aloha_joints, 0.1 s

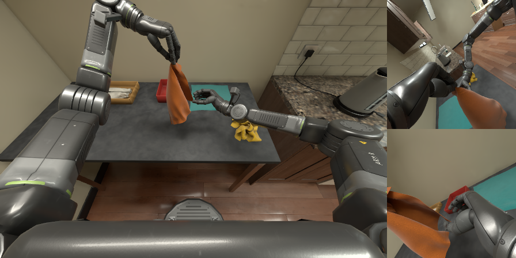R joints 69 40 -92 93 124 11 34, 565 -10 187, 11 98 -18, 99 -11 0, 33, tips 15 23 124, 21 71 125, 4 71 125, -13 72 121, -27 73 109. L joints 80 13 -24 54 96 -105 -55, 533 73 378, -7 -37 -93, 16 91 -37, 0, tips 12 -45 124, 22 -49 125, 2 -52 126, -13 -47 121, -28 -48 109. Torso joints 369. Base. Head 0 53. Camera 70 -1 593, 60 0 -80, 0 -100 0
[1.391, 0.226, -0.422, 0.948, 1.679, -1.840, -0.960, 0.00, 0.012, -0.045, 0.124, 0.022, -0.049, 0.125, 0.002, -0.052, 0.126, -0.013, -0.047, 0.121, -0.028, -0.048, 0.109, 1.196, 0.700, -1.608, 1.615, 2.169, 0.196, 0.586, 0.34, 0.015, 0.023, 0.124, 0.021, 0.071, 0.125, 0.004, 0.071, 0.125, -0.013, 0.072, 0.121, -0.027, 0.073, 0.109, 0.369, 0.000, 0.000, 0.000, 0.000, 0.918]

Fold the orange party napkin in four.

[1.391, 0.226, -0.422, 0.948, 1.680, -1.840, -0.960, 0.00, 0.020, -0.078, 0.106, 0.019, -0.029, 0.115, 0.005, -0.040, 0.120, -0.013, -0.047, 0.121, -0.028, -0.048, 0.109, 1.224, 0.662, -1.651, 1.602, 2.212, 0.231, 0.566, 0.35, 0.015, 0.022, 0.124, 0.021, 0.071, 0.125, 0.004, 0.071, 0.125, -0.013, 0.072, 0.121, -0.027, 0.073, 0.109, 0.369, 0.000, 0.000, 0.000, 0.000, 0.917]
